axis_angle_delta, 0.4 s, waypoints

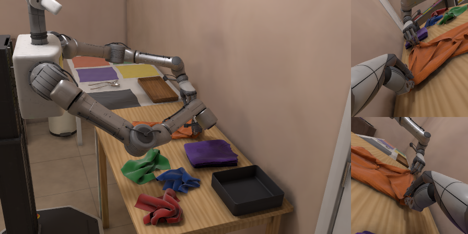R 723 -48 824, 6 34 -94, 16 92 35, 0, tips 18 46 132, 25 62 135, 6 62 135, -11 57 132. L 763 209 827, 5 -18 -98, -27 95 -18, 0, tips 18 -45 132, 24 -61 135, 6 -60 135, -11 -57 132. Base. Camera 145 -1669 1747, 25 86 -44, 96 -26 4

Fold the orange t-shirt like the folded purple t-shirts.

right position: 0.0 0.3 -1.1; rotation: 0.99 0.10 0.05 1.3; thumb: 0.0 0.8 -0.3; index: -0.2 -0.8 -0.3; middle: 0.0 -0.4 -0.2; ring: 0.0 0.0 0.0
left position: -0.2 1.0 -1.3; rotation: -0.91 -0.15 -0.39 3.8; thumb: 0.0 -0.9 -0.4; index: -0.1 0.8 -0.3; middle: 0.0 0.2 -0.1; ring: 0.0 -0.1 0.0
base: 0.0 0.0 0.0
